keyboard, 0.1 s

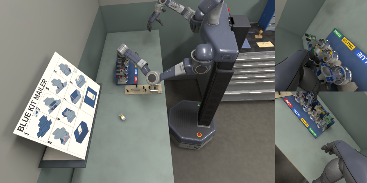R 87 832 1412, 25 97 6, -94 26 -23, 96, tips 15 -12 123, 21 106 124, 4 106 125, -13 107 122, -28 104 102. L -209 944 1116, -27 96 0, -3 0 -100, 37, tips 16 -12 124, 15 -81 125, 7 -45 63, -10 -43 56, -22 -42 51. Base. Camera 1074, -7 77 64, 100 9 0

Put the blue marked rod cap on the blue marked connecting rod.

L> z5 thumb 0 2 0 index 0 -2 0
